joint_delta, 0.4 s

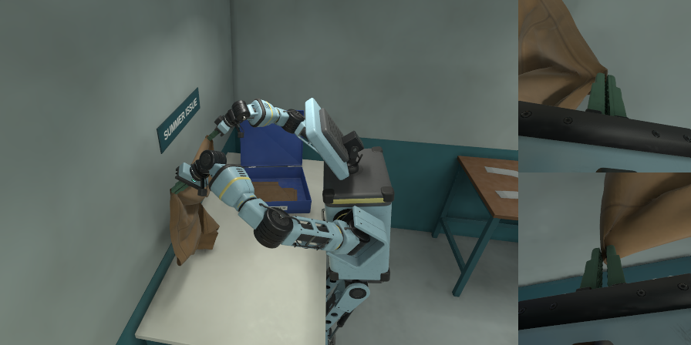R joints 126 29 -88 72 -104 77 -136, 656 -204 557, 72 0 -69, 0 100 0, 8. L joints 128 32 -92 71 -101 74 153, 660 231 560, 73 0 -68, 63 37 68, 3. Torso joints 508. Base. Camera 195 1158 1292, 14 -82 -55, -99 -17 1

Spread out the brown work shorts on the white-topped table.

R492530497583515535551497 L504550480592520520525498 B500500500
